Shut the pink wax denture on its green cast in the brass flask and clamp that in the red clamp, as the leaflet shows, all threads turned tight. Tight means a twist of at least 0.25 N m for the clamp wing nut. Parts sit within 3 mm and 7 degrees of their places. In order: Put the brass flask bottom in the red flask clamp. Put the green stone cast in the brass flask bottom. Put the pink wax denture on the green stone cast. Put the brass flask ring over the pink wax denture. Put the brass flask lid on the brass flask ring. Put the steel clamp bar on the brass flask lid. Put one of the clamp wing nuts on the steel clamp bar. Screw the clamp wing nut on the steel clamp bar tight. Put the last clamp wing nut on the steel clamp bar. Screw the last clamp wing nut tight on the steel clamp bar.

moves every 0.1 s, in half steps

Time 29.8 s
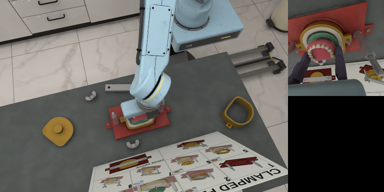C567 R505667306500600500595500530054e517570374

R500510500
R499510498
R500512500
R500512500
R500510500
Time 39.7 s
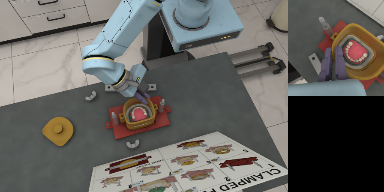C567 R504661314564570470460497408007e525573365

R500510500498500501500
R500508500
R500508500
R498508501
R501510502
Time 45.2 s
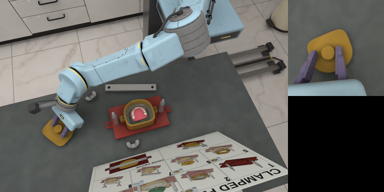C567 R429674297450571451430500572037e529608339

hold
R502504499
hold
hold
hold
hold
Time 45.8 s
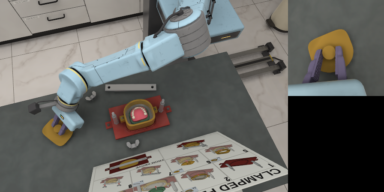C567 R429674297450571451430500572027e530608339

R504482501501498497500
R513458502501494497500
R539432505498484501500e529444518
R569422508498474501500
R590420508500464500500
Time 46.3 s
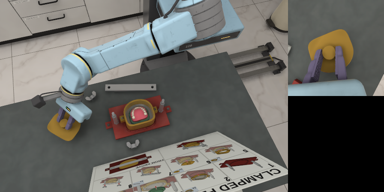C567 R440660298458572445420500560027e535597343

R595422510500462500500
R598424512498460501500
R602426512498458501500
R603436514500458500500
R602448512499458498500e533436559
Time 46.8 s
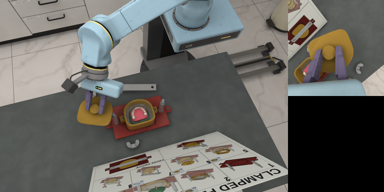C567 R467642301481572433404499526027e546573359

R593464509499462498500e527452548
R576484510500470500500e518466538
R576508508500470500500
R578528509497468499500
R567556508499472498500
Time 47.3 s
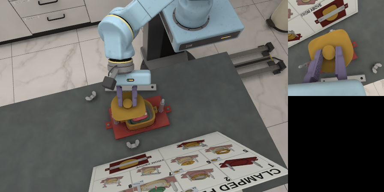C567 R489644304502571430400499496027e551564369

R549572508500480500500
R528566504500488500500
R514546504
R505522503
hold
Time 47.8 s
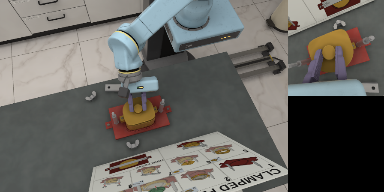C567 R494657305507572431401499489027e549567364

hold
R498498501
hold
hold
R501500502499498498500
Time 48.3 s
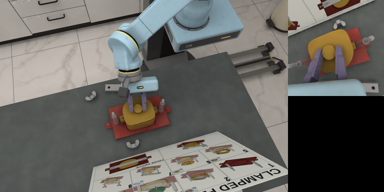C567 R494657305507572431401499489027e549568364

R501502504
R501504504
R503508501
R500510500
R500510500
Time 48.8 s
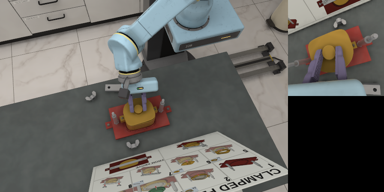C567 R494659305508572431401500488027e548568363

R501508502
R501510502
R500510500
R500498500
hold
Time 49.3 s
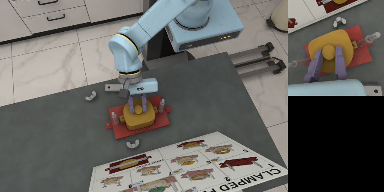C567 R494660305508572431401500488027e548569362

hold
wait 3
R501500502500500500510
R501500502500500500509
hold
hold
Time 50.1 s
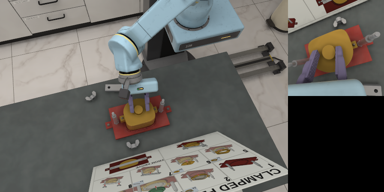C567 R494660305508572431401500488036e548569362

hold
R498484501502498499500
R496462501503496501500
R496464516509480503500
R499486532523458506500
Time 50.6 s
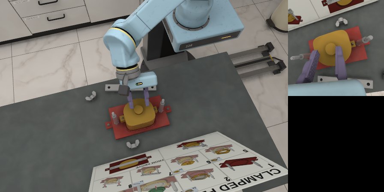C567 R494654308514575436403499477036e548566366

R496504543530442510500
R497516551531432513500
R495524552531432518500
R494526548528432523500
R496524541524438522500
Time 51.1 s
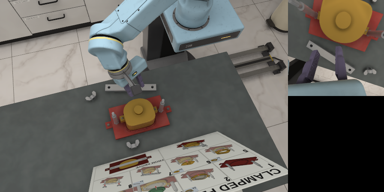C567 R493659320528592474434499425036e540567366

R495520533519452519500
R496520526514460519500
R496520526510458520500
R494524527509452522500
R493526525510448526500
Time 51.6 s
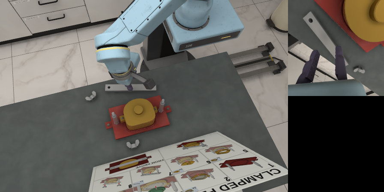C567 R491665328515599495472499404036e542568365

R493526519508452525500
R495524510504460520500
R497526505501472516500e515508489
R498532501500480513500
R498526501500488506500
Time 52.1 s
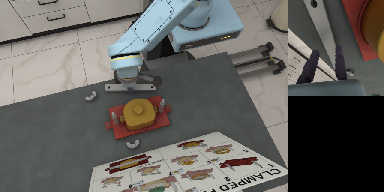C567 R490672330500600500501500400036e546569362

hold
hold
R502500499
hold
R500504500
R499512498500504500500
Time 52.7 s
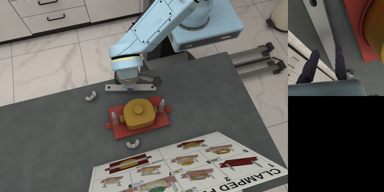C567 R490673330500600500502500400036e545570362

R499520498501506502500
R499522498
R500518500500502500500
R499514504
R500510506
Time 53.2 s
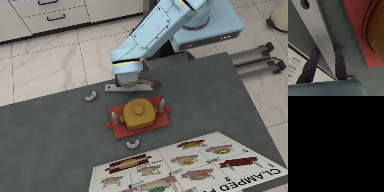C567 R490678330500600500499500400036e545573359

hold
hold
R501502502500500500464
hold
hold
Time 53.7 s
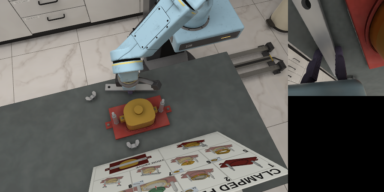C567 R490678331499600500499500400026e545572359

hold
hold
hold
hold
hold
R500480500
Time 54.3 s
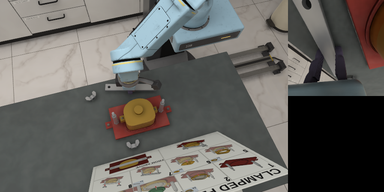C567 R490678331499600500499500400026e545572359

R499458498
R503442489500494500500
R507436477500486500500
R508436472500482500500
R510438470500482500500
